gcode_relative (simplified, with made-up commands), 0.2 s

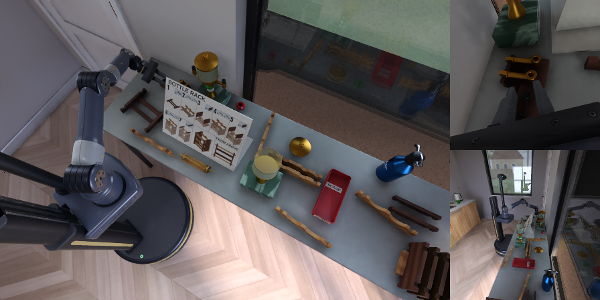R 636 265 867, 38 -69 -61, -88 -48 0, 29. Base. Camera 260 -579 1934, 25 29 -92, 68 -73 -4

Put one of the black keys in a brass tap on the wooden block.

G91 G1 X3.2 Y-0.2 Z-14.8
